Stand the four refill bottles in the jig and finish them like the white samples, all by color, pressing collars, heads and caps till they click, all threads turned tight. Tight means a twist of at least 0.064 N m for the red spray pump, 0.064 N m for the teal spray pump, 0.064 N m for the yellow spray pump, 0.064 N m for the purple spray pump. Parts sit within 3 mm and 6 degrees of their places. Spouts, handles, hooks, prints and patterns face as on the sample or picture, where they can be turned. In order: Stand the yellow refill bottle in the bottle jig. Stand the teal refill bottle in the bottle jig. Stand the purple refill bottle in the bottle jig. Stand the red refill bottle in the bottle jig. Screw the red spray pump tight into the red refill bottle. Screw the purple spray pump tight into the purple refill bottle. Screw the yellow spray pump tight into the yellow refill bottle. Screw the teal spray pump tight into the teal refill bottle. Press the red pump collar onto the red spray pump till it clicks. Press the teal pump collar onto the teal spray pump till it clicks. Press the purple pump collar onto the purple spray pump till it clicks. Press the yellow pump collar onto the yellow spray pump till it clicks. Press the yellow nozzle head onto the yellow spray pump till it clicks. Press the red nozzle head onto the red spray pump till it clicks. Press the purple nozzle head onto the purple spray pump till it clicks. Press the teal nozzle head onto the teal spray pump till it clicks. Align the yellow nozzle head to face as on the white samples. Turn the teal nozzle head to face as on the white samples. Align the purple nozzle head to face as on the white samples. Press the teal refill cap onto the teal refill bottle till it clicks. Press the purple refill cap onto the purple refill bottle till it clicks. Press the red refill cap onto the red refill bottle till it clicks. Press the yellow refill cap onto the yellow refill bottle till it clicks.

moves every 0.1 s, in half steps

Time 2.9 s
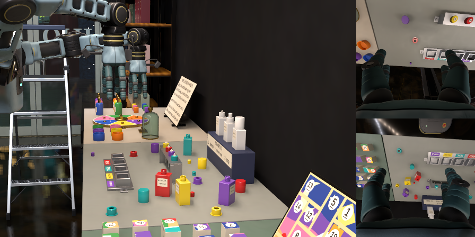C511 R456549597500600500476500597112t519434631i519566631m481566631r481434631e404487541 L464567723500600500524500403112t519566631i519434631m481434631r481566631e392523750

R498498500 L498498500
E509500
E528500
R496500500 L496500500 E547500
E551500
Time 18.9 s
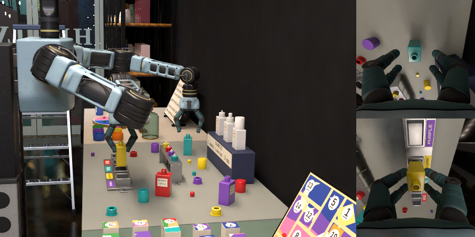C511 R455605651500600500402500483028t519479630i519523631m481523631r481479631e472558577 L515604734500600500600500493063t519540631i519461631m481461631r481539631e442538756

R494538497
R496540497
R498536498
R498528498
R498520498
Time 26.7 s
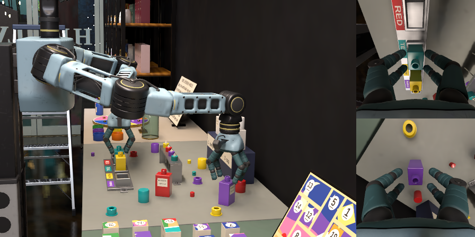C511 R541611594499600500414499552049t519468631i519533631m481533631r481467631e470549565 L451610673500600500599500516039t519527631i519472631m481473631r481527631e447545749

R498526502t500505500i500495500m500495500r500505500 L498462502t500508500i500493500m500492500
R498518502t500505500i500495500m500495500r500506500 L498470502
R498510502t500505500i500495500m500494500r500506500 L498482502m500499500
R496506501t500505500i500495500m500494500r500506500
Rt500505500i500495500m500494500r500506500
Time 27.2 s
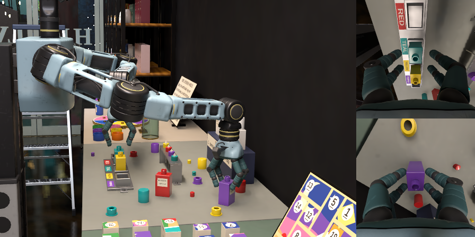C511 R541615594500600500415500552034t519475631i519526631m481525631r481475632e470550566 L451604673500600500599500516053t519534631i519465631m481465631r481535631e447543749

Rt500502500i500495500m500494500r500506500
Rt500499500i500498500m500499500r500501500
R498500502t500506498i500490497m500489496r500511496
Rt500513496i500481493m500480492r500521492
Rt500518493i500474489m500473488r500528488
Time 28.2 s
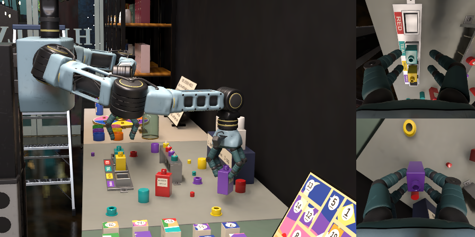C511 R539605596500600501411500546028t519478630i519522631m481522631r481478631e469548563 L454598679500600500599500516053t519534631i519465631m481465631r481535631e445540753

R437412560498472500500 L545472599
R420432575498470502500 L550480606
R406458583500470502500 L550486608
R398476582502470502500 L550490608
R391490576502472502500 L550494606e442484541
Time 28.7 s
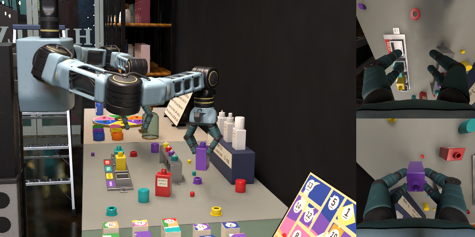C511 R521594612501600500403501525028t519478630i519522631m481522631r481478631e467545558 L465595702499600499599501516053t519534631i519465631m481465631r481535631e429536768

R386496571502470502500e494502491 L550494606
R381500564500470502500 L550492606
R378500558500470502500 L550492606
R374502549502470502500 L550492606502500498500
R371506542502470502500 L550494606
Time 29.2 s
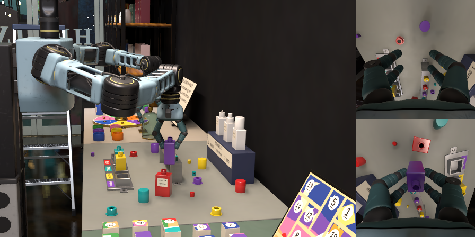C511 R494594626501600500400501502028t519478630i519522631m481522631r481478631e465546555 L477593726499600499599501516053t519534631i519465631m481465631r481535631e419533775

R370516534502470502500 L551496604
R377530527500472502500 L549498600
R403544519500476502500 L542502585
R435550513500480502500 L533506565
R466536506502488502500 L520508538
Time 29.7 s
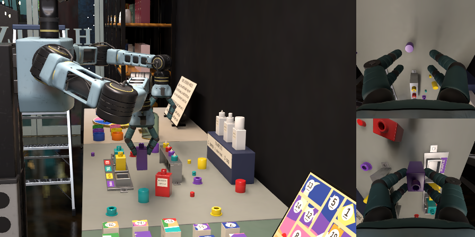C511 R473602631501600499401501483028t519478630i519522631m481522631r481478631e463550555 L487594746499600499599501516053t519534631i519465631m481465631r481535631e416533776

R486518501
L500500502
hold
hold
hold
hold
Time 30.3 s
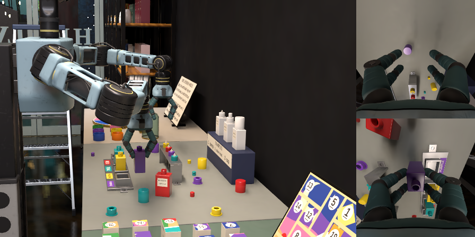C511 R472603631500600500402500482028t519478630i519522631m481522631r481478631e463551555 L487594747500600500599500516053t519534631i519465631m481465631r481535631e416534776

R498500498 L499498496
R501500496
L499498496
hold
hold
hold
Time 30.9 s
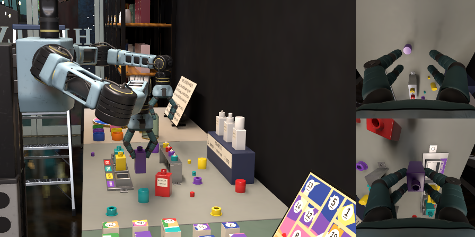C511 R473603631500600500402500482028t519478630i519522631m481522631r481478631e462551555 L488594746500600500599500516053t519534631i519465631m481465631r481535631e417534775

B496501500
B484503500
B471505500
B465506500
B471505500
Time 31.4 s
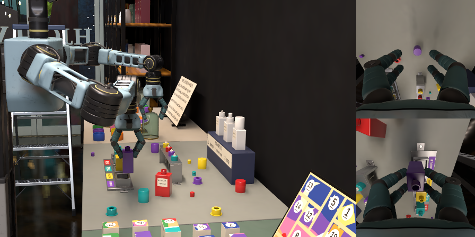C511 R460603630500600500402500482028t519478630i519522631m481522631r481478631e452551554 L475594746500600500599500516053t519534631i519465631m481465631r481535631e406533776

B485503500
hold
hold
hold
R494496497
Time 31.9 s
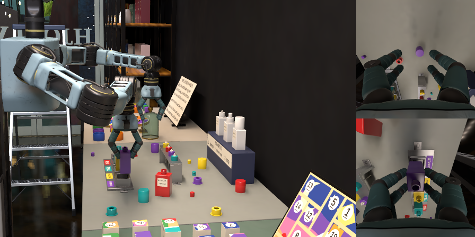C511 R461604631499600500402499482028t519478630i519522631m481522631r481478631e449551555 L476595746499600500599501516053t519534631i519465631m481465631r481535631e403534775

hold
hold
hold
hold
hold
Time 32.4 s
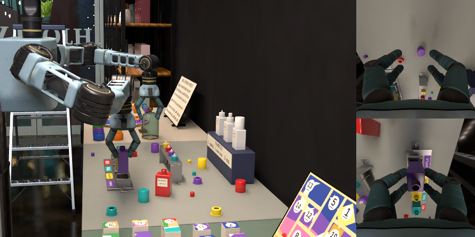C511 R459603631500600500402500482028t519478630i519522631m481522631r481478631e448551555 L474594746500600500599500516053t519534631i519465631m481465631r481535631e403534775

hold
hold
R492504499
R492514499500498500500
R496528499
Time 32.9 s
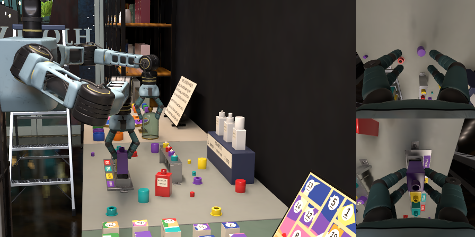C511 R458605631500600500402500482028t519478630i519522631m481522631r481478631e448552555 L474594746500600500599500516053t519534631i519465631m481465631r481535631e403534775

R498538498
R498540498
R496536497
R496528499
R496518499
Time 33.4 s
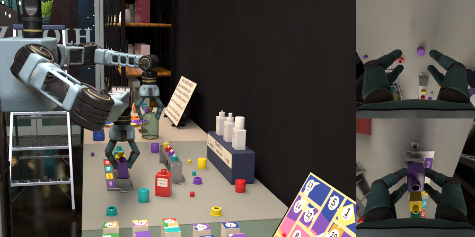C511 R458613631500600500402500481028t519478630i519522631m481522631r481478631e447554555 L474594746500600500599500516053t519534631i519465631m481465631r481535631e403534775

R498510500
hold
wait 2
R496498497500502500500t500512497i500481493m500480493r500520493
R496494497t500504499i500493498m500493498r500507498
R496476497500502500500t500499500i500501500m500501500r500499500
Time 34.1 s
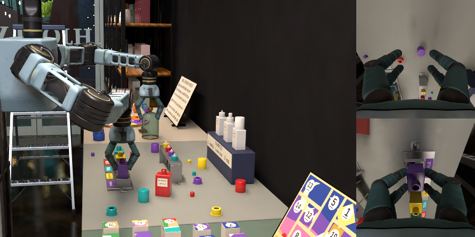C511 R458614631500600500402500482028t519478630i519522631m481522631r481478631e447555555 L474594746500600500599500516053t519534631i519465631m481465631r481535631e403534775

R498456498500500500500t500497500i500503500m500503500r500497500
R505438495500488500500t500496500i500505500m500505500r500495500
R518434489500472500500t500483500i500517500m500517500r500483500
R548446470500446500500t500486500i500515500m500515500r500485500
R578466451500424500500t500490500i500511500m500511500r500489500
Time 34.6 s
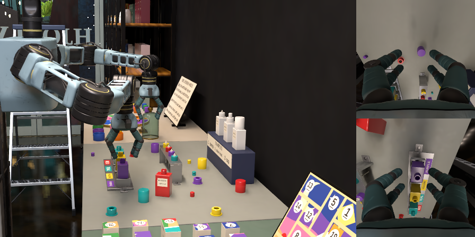C511 R462602629500600500405500467056t519464631i519536631m481536631r481465631e448550553 L474594746500600500599500516053t519534631i519465631m481465631r481535631e403534775

R598486438500408500500i500504500m500504500
R603500433500404500500
R603510433500402498500
R601516437500406498500
R583518446500420498500
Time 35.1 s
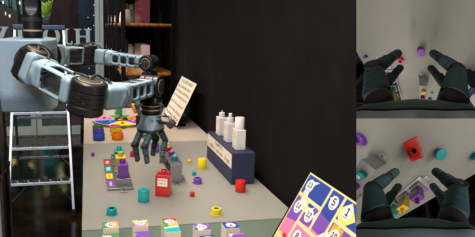C511 R484602615499600501450500413062t519461631i519539631m481539631r481461631e445545549 L474594746500600500599500516053t519534631i519465631m481465631r481535631e403534775

R562520460498440498500
R535514476498464498500
hold
hold
hold
